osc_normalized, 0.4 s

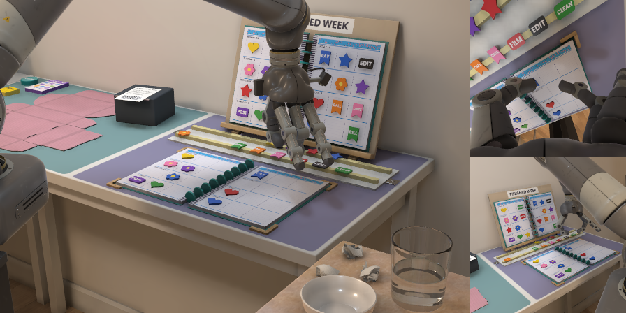R 430 -479 72, -5 -2 -100, -83 -55 5, 39, tips 0 -32 158, 30 124 157, 0 30 160, -30 125 157. Base. Camera -916 -667 589, 91 20 -36, 21 -98 -2

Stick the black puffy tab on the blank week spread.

[0.356, -0.352, -0.106, 0.016, -0.021, 0.711, 0.49, 0.000, 0.000, 0.000, 0.000, 0.000, 0.000, 0.000, 0.000, 0.000, 0.000, 0.000, 0.000, 0.000, 0.000, 0.000]
